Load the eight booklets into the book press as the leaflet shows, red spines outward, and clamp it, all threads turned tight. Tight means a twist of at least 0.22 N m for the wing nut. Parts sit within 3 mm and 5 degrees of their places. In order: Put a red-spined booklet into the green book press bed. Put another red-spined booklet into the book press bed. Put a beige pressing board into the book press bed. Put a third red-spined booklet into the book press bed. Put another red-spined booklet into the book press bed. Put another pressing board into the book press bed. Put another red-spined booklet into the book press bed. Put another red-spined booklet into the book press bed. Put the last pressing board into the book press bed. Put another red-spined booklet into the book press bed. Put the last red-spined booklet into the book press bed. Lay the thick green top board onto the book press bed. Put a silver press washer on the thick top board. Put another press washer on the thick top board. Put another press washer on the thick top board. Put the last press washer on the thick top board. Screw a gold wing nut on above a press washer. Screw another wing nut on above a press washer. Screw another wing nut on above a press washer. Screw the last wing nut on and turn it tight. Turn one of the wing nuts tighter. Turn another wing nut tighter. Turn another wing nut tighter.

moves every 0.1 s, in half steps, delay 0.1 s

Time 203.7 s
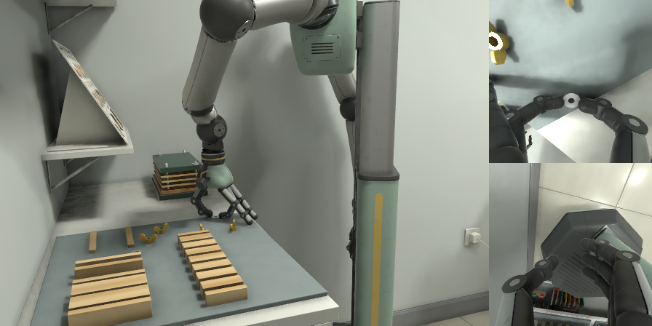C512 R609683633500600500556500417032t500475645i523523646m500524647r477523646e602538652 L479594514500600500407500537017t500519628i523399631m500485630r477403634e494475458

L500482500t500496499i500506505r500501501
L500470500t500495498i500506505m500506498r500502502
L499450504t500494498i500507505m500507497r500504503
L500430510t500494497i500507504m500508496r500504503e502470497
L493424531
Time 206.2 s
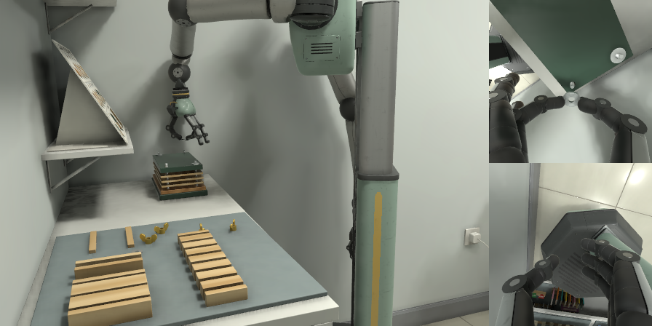C512 R609683633500600500556500417032t500475645i523523646m500524647r477523646e602538652 L445559626501600500407501538016t500519629i523422645m500485631r477422645e463458561

hold
hold
L503498500
hold
L503502500
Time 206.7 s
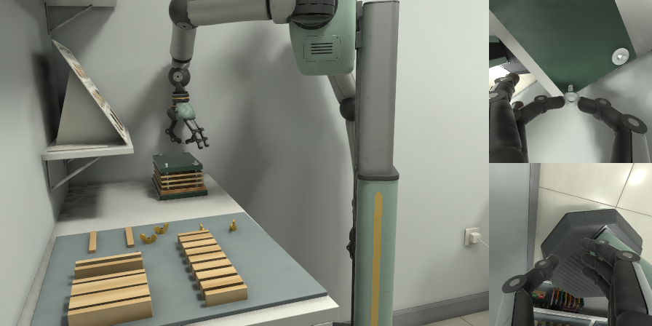C512 R609683633500600500556500417032t500475645i523523646m500524647r477523646e602538652 L444562626500600500407500538016t500519629i523422645m500485631r477422645e463460561

L502506497
L501512496
L501518496
L503518500
L503516500
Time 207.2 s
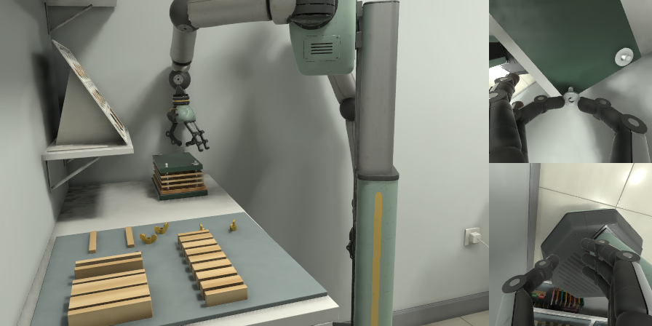C512 R609683633500600500556500417032t500475645i523523646m500524647r477523646e602538652 L444564626500600500407500538016t500519629i523422645m500485631r477422645e464461562

L501514498
L502512497
L501512496
L501514496
L500512497
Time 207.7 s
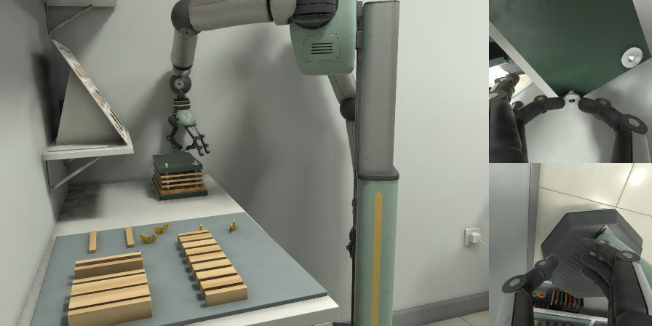C512 R609683633500600500556500417032t500475645i523523646m500524647r477523646e602538652 L445568626500600500407500538016t500519629i523422645m500485629r477422645e464464563

L500508497
L500506497
hold
Lm500507499
hold
